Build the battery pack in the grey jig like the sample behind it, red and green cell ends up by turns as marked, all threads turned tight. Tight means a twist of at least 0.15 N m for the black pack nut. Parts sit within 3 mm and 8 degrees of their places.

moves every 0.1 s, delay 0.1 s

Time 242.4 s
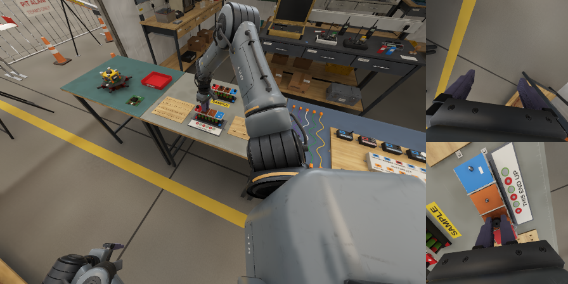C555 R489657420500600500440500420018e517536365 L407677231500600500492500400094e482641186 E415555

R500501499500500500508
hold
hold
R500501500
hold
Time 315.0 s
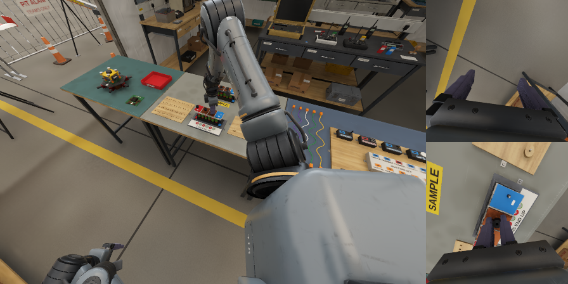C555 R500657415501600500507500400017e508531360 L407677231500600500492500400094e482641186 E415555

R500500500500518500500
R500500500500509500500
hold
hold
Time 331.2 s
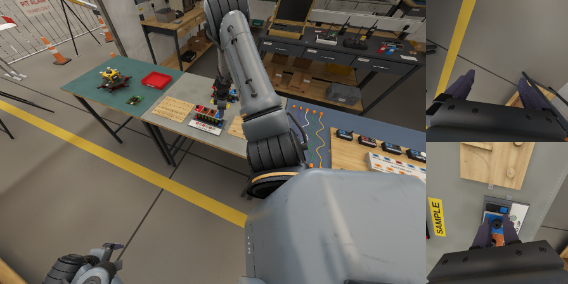C555 R513657409500600501516501401026e507529358 L407677231500600500492500400094e482641186 E415555

R500500500500449500500
R500500500500449500500
R500500500500448500500
R500500500500448500500
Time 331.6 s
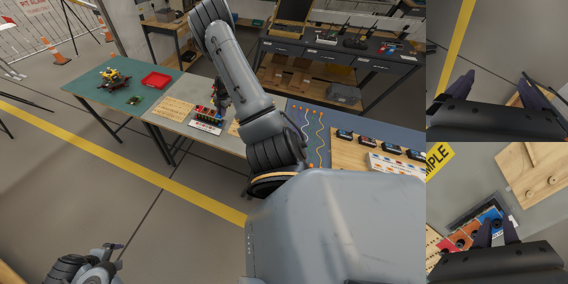C555 R513657409500600500581500442026e498533356 L407677231500600500492500400094e482641186 E415555

R500500500500449500500
R500500500500449500500
R500500500500449500500
R500500500500449500500
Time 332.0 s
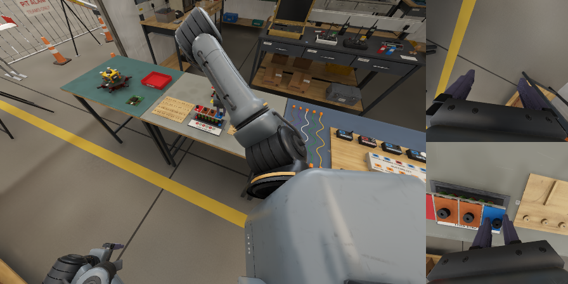C555 R513657409500600500599500516026e490539354 L407677231500600500492500400094e482641186 E415555

R500500500500449500500
R501500500500449500500e489513497
R500500500500449500500
R500499500500449500500
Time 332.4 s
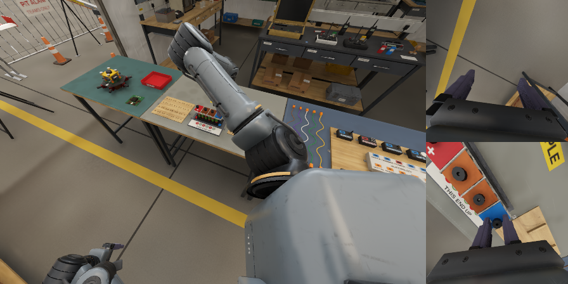C555 R513657409500600500558500581026e484546353 L407677231500600500492500400094e482641186 E415555

R500499501500449500500
R500500500500448500500
R500500500500448500500
R500500500500449500500e493514498
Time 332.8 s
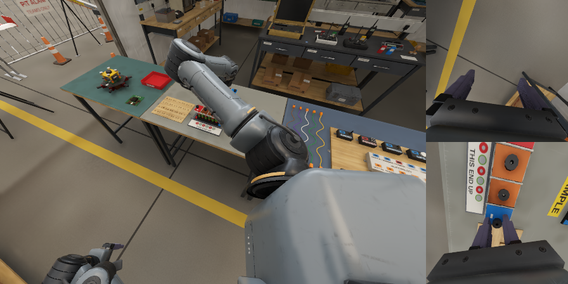C555 R512655412500600501484499599026e478552355 L406676235500600500492500400094e481640190 E415555

R500500500500449500500
R500500500500449500500
R501500500500449500500e497508499
R500500500500448500500e500501500
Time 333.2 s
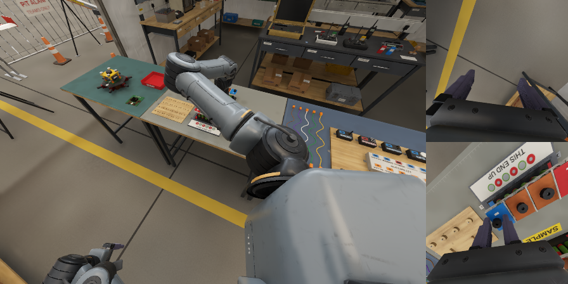C555 R513657409500600501419499559026e477559351 L407677231500600500492500400094e482641186 E415555

R500500500500448500500e501497500
R500500500500449499500e500501500
R500500500500461499500
R500500500500481500500
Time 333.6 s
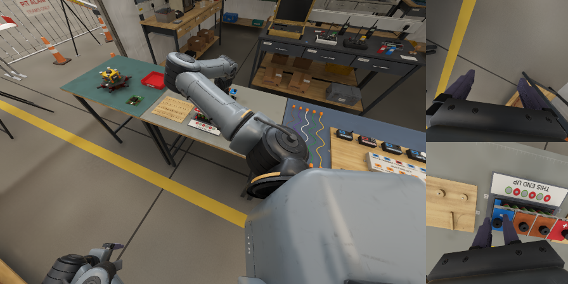C555 R512655412500600501400500491026e476558354 L405676235500600500492500400094e481640190 E415555

R500500500
hold
R500500500500500500474
hold
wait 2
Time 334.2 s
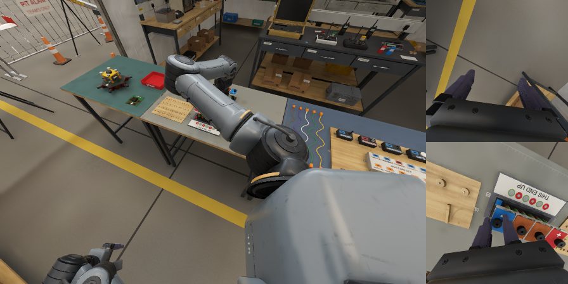C555 R513657409500600501401500486026e477560351 L407677231500600500492500400094e482641186 E415555

hold
hold
R500500500500512500500
R500500500500533500500
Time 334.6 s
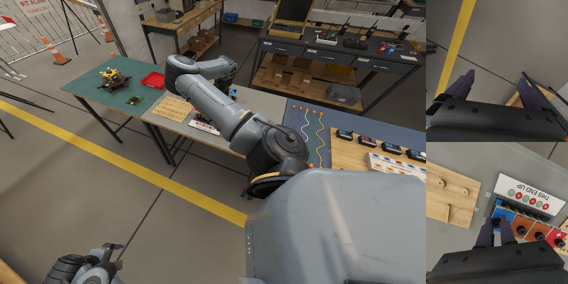C555 R513657409500600501401500489018e477560351 L407677231500600500492500400094e482641186 E415555

R500500500500547500500
R500500500500551500500
R500500500500551500500e509481503
R500500500500551500500
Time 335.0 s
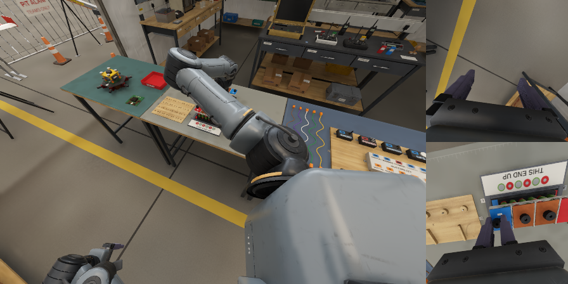C555 R513657409500600501417500555018e480553352 L407677231500600500492500400094e482641186 E415555

R500500500500552501500
R500500500500552501500
R500500500500551501500
R500500500500551500500e512482503
